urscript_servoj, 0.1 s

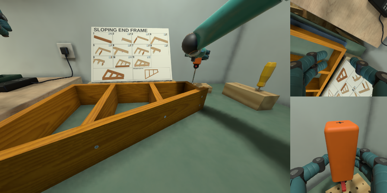R joints 107 35 -119 52 -146 59 26, 812 -307 210, 81 -54 -22, -56 -83 0, 35, tips 0 -22 143, 12 29 148, -12 30 148. L joints 129 97 -101 113 -81 75 70, 482 353 291, 35 1 -94, 82 49 31, 44, tips 0 31 145, 12 -30 147, -12 -30 147. Torso joints 457. Base. Head 0 25. Camera 199 0 236, 91 0 -42, 0 -100 0
servoj([1.8681, 0.6103, -2.0821, 0.9071, -2.5436, 1.0292, 0.4544]) # right
rq_move(184) # right
set_thumb([0.000, -0.022, 0.143]) # right
set_index([0.012, 0.029, 0.148]) # right
set_middle([-0.012, 0.030, 0.148]) # right
servoj([2.2510, 1.6968, -1.7616, 1.9728, -1.4149, 1.3128, 1.2274]) # left
rq_move(167) # left
set_thumb([0.000, 0.031, 0.145]) # left
set_index([0.012, -0.030, 0.147]) # left
set_middle([-0.012, -0.030, 0.147]) # left
set_torso([0.457])
set_base([0.000, 0.000, 0.0000])
set_head([-0.0001, 0.4346])

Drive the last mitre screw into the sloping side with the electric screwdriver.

servoj([1.8988, 0.6325, -2.0749, 0.9367, -2.5284, 1.0399, 0.4295]) # right
rq_move(215) # right
set_thumb([0.000, 0.011, 0.125]) # right
set_index([0.012, 0.000, 0.137]) # right
set_middle([-0.012, -0.001, 0.137]) # right
servoj([2.2487, 1.6961, -1.7631, 1.9730, -1.4155, 1.3109, 1.2275]) # left
set_index([0.012, -0.030, 0.146]) # left
